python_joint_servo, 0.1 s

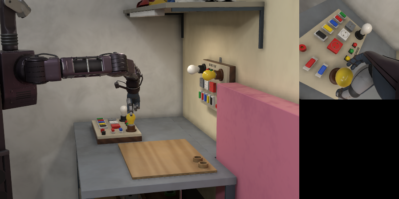R joints 93 31 -110 70 103 -57 -13, 579 -129 117, -24 -26 -94, 62 70 -35, 58, tips 13 4 105, 20 74 105, 5 75 105, -8 34 55, -19 34 49. Torso joints 711. Base. Camera -818 -1567 564, 72 67 -18, 68 -73 -2
arm.servo_j([1.616, 0.542, -1.914, 1.217, 1.795, -0.999, -0.225])
arm.gripper.move(0.058)
arm.move_thumb(0.013, 0.004, 0.105)
arm.move_index(0.020, 0.074, 0.105)
arm.move_middle(0.005, 0.075, 0.105)
arm.move_ring(-0.008, 0.034, 0.055)
arm.move_little(-0.019, 0.034, 0.049)
torso.move(0.711)
base.move(0.000, 0.000, 0.000)

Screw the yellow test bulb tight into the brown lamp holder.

arm.servo_j([1.572, 0.496, -1.837, 1.103, 1.895, -1.141, -0.804])
arm.move_middle(0.005, 0.074, 0.105)
arm.move_little(-0.018, 0.034, 0.049)
torso.move(0.710)
